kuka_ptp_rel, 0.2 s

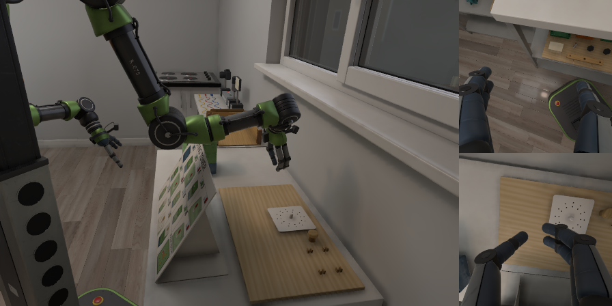R joints 49 15 89 42 -100 82, 473 -553 1055, 17 -13 -98, -59 -80 0, 22, tips 0 -20 146, 12 18 147, -12 19 147. L joints 2 -26 110 40 -87 33, 360 131 947, 51 -19 -84, -60 -77 -19, 126, tips 0 75 145, 12 -74 147, -12 -74 147. Torso joints 834. Base. Camera -433 -860 1513, 80 44 -41, 50 -86 5

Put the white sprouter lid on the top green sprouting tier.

R: PTP_REL {A1 2.44, A2 2.62, A3 -7.22, A4 -3.99, A5 0.39, A6 -4.60}
R: GRIP(21.9)
